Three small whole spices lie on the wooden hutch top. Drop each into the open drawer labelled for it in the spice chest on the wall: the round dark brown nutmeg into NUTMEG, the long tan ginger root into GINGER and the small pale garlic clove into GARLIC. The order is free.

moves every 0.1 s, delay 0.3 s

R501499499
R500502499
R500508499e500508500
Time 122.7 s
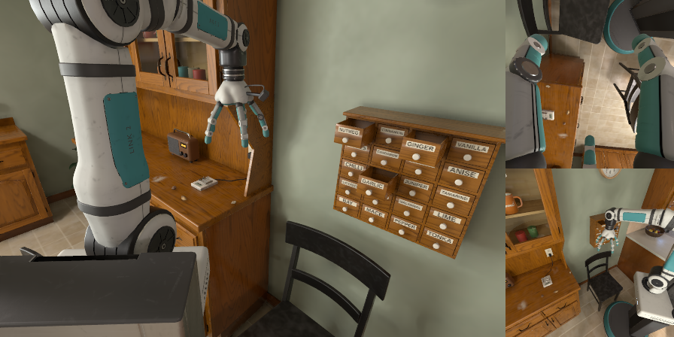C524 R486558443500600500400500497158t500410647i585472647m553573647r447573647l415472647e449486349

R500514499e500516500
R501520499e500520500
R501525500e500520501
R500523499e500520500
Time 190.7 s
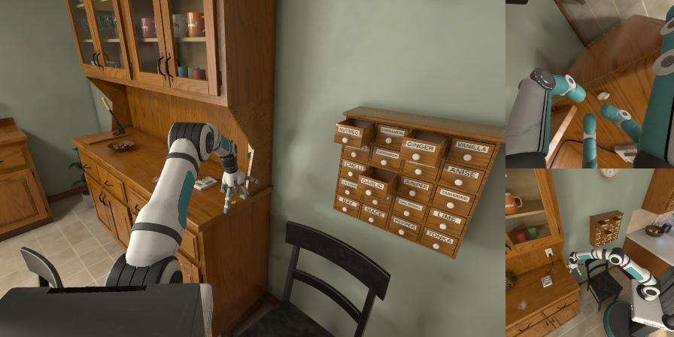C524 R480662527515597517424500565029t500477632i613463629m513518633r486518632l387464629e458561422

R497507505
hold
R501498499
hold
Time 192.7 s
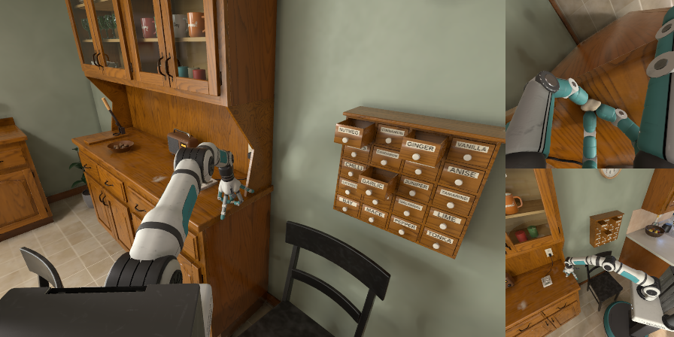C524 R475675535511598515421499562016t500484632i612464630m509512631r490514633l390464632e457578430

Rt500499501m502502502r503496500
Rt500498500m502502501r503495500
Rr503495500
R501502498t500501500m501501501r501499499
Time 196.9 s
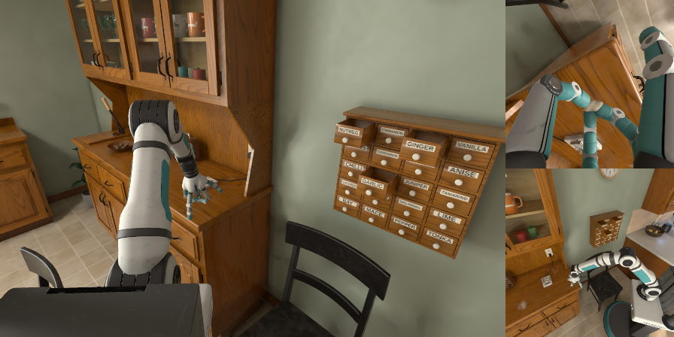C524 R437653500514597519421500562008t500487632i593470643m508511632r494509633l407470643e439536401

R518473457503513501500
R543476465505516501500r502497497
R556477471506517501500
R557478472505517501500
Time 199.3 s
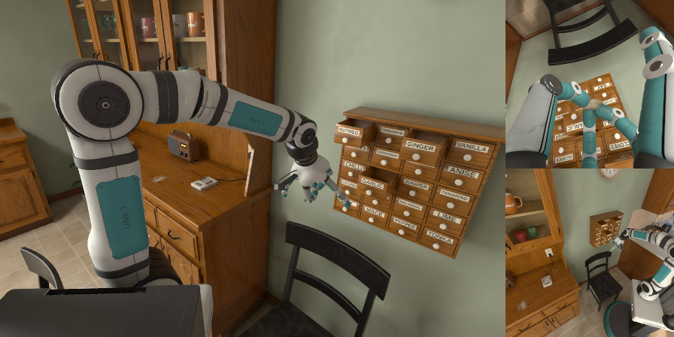C524 R553595425535584541542447573008t500487633i593470643m508511631r494507633l407470643e450515347

R552495528r502498498
R545499537501502499500
R537500538
R530500534
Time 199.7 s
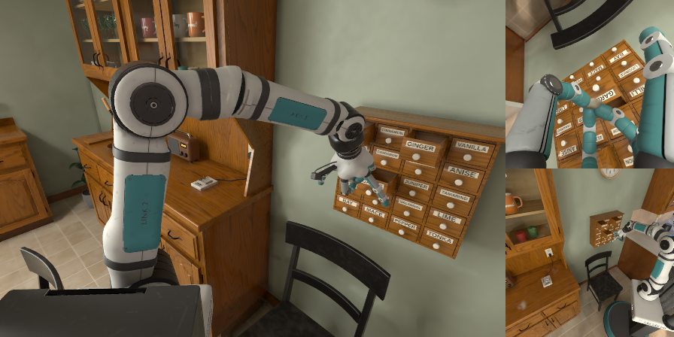C524 R579589427538582542555443561007t500487632i593470643m508511631r494507632l407470643e469519356

R525500528
R520500522
R515499517
R510499512t500502499m498498498
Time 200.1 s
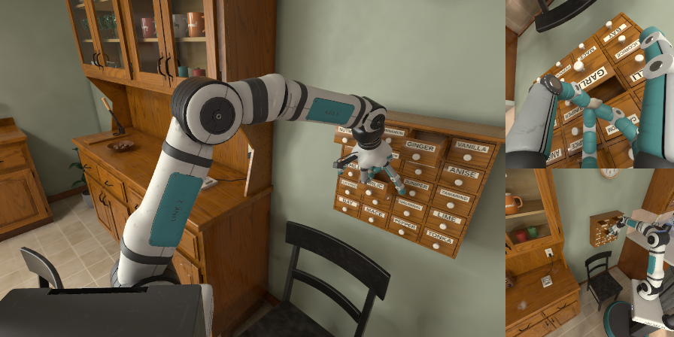C524 R595589443539582542556443560007t500487632i593470643m508511631r494507632l407470643e484526367

R504499506t500501500m499499500r500500499
R500498501t500499500m500501500r500501500
Rm501501500
Rr499501500
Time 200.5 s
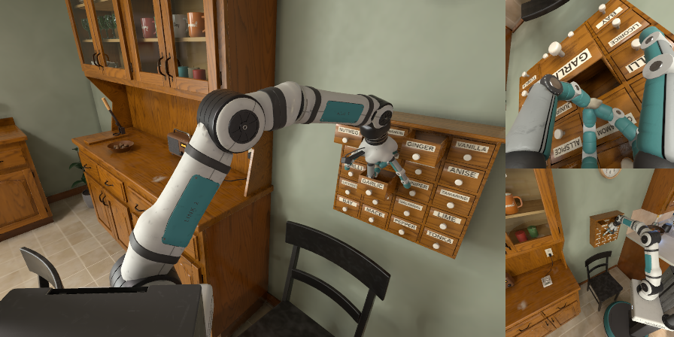C524 R601590451539582542556443560007t500487632i593470643m508511631r494507632l407470643e490530371

Rt500498500m501501500r499501500
Rt500495500i509497495m503504500r496506500l491497495
Rt500492500i514495491m505507501r494509500l487496492
Rt500494500i515495490m504506501l487496491
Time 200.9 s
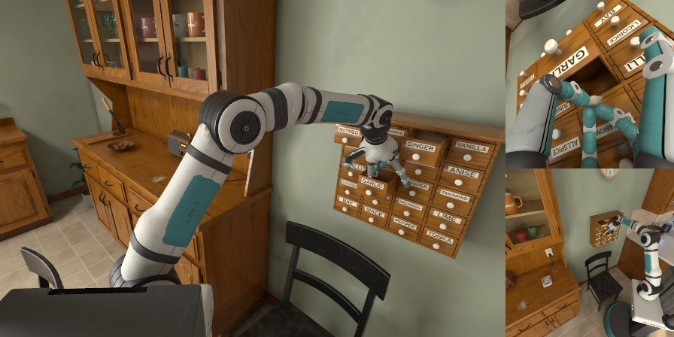C524 R601589451539582542555443560009t500486632i593470643m509512631r494508632l407470643e490530371

Ri511496492m502503501l489497491
Ri507498494l492497493
Ri504499496l494498495
hold
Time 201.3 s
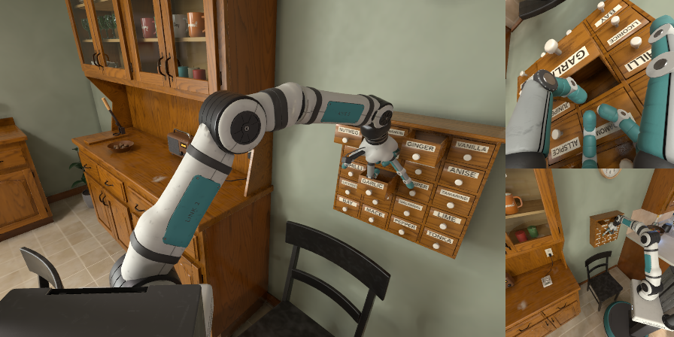C524 R601589451539582542555443560025t500479632i607465634m513518632r488516632l395466636e490530371

hold
hold
Ri501500499
R497499499
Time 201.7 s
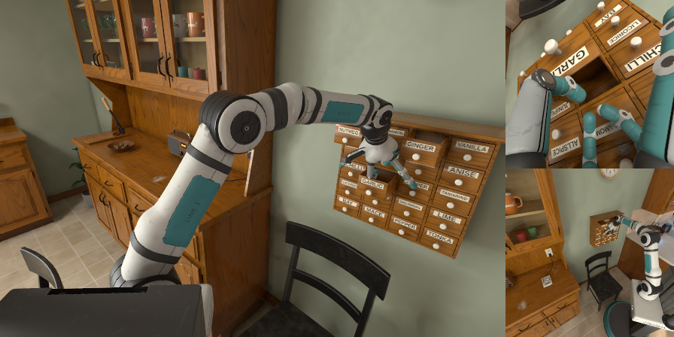C524 R601589451539582542555443560027t500478632i612464630m513518632r487517632l388463630e490530371

hold
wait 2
R492498492t500496500m502503500r498504500
R484497484t500493500m504506500r496506500
R477496477t500492500m505506500r495507500
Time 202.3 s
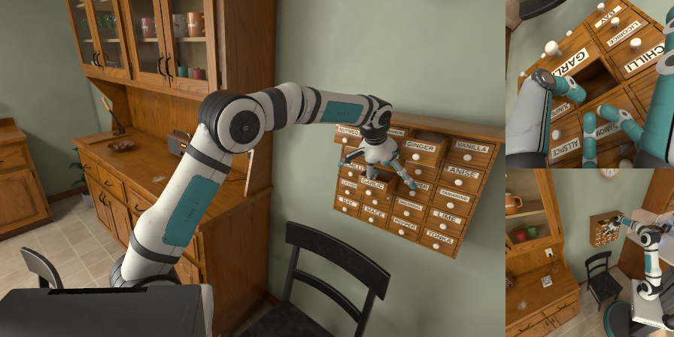C524 R601590451539582542555443560027t500478632i613464629m513518632r487517632l388463629e489530371

R472496472
R468497469m502502500
R467497467500500501500
R470497469
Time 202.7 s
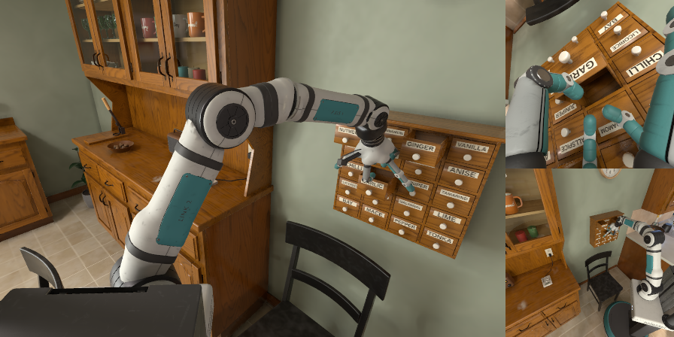C524 R594589443539582542555442560040t500471632i613464629m517523632r484523632l388463629e480523364

R474497474
R479498479
R483498484
R490499491
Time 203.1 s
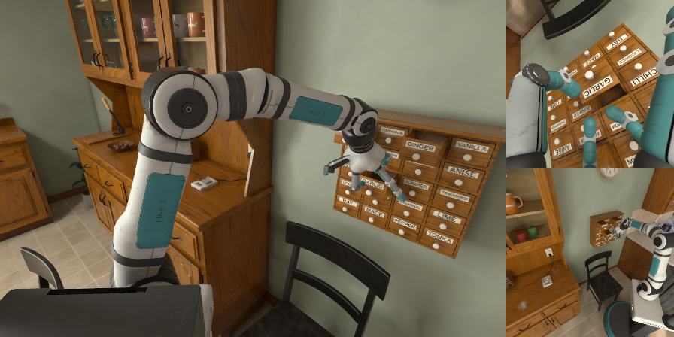C524 R581588429539582543555442560044t500470632i613464629m518524632r482524632l388463629e466518355

hold
hold
hold
hold
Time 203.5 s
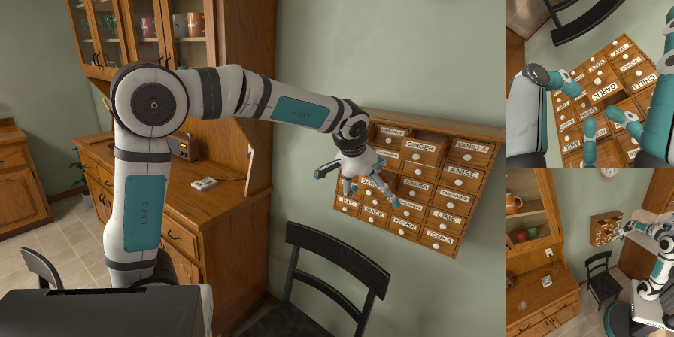C524 R575587423539582542556442560044t500470632i613464629m518524632r482524632l388463629e461517352

hold
R500499500
hold
hold
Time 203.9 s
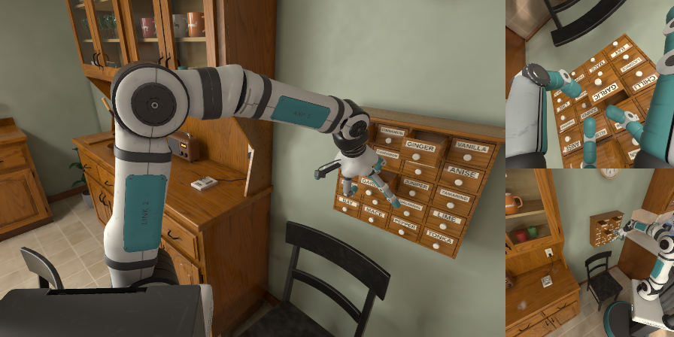C524 R575587423539582542556443560044t500470632i613464629m518524632r482524632l388463629e461517352

hold
hold
hold
hold
